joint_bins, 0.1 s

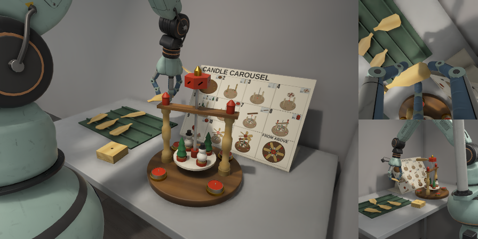R joints -4 29 102 17 37 65, 508 85 143, 8 19 -98, 29 -94 -16, 48, tips 0 -32 146, 27 15 146, -28 17 146. Torso joints 279. Base. Camera -150 -400 399, 77 50 -40, 55 -84 1

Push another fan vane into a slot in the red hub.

139 119 132 141 136 110 60 128 128 128 128 128 128 128 128 128 128 128 128 128
